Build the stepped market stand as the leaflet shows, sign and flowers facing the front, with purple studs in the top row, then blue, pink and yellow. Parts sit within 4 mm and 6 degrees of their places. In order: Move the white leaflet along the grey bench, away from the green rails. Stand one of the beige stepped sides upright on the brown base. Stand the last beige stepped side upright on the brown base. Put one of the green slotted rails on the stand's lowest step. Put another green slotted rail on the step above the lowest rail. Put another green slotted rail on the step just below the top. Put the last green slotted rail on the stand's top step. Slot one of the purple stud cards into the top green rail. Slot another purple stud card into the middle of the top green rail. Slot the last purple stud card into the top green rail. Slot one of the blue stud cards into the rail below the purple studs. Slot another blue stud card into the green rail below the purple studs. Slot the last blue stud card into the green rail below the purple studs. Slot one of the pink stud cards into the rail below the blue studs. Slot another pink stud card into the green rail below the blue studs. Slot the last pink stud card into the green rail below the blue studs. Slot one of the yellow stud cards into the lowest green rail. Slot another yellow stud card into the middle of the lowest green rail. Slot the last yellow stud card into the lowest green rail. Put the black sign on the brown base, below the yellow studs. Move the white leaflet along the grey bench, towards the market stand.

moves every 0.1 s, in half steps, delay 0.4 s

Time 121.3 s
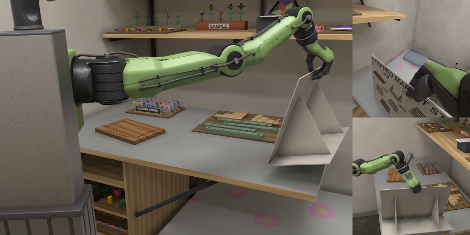C517 R618553545494591541596517477000t515540624i519554624m506550626r490544619e536531497

R498498501501492502500i502478489m502490494
R498498501502488499500i500481490
R498496504502484499500i499483492r502494497
R498498504503484501500i498485493r502493496
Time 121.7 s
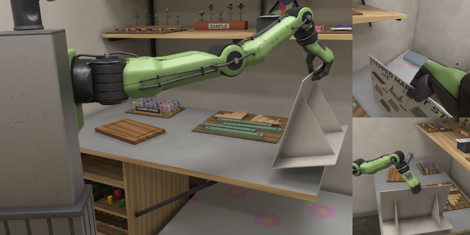C517 R618553545493591541596517479000t513540623i517554624m503550626r488545619e536531497

R496496505503484501500
R495496503501484502500i501481490
R496496505502486499500i502479489e499482496
R498498504502490499500
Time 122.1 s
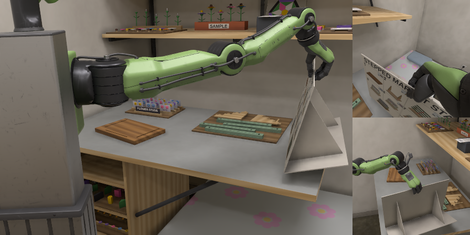C517 R618553546489591541598517488000t514539624i521552624m505550626r487546620e536529497

R497498502502494499500i499483491r501496498
R498496501500496500500i499486493r502494497
Ri498488494r502492496
Rt496535481i496492496r503491495
